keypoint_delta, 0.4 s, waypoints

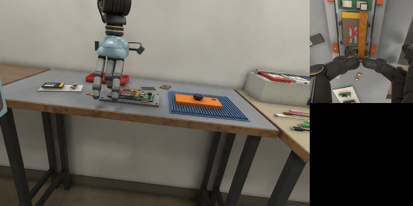R -131 207 643, 0 100 -1, -6 -1 -100, 4, tips 0 -16 158, 30 95 176, 0 12 161, -30 95 176. Camera 254, 4 37 93, 100 -10 0

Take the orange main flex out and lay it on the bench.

R425497454500501493500500502t500502499i500506498m500496498r500505497
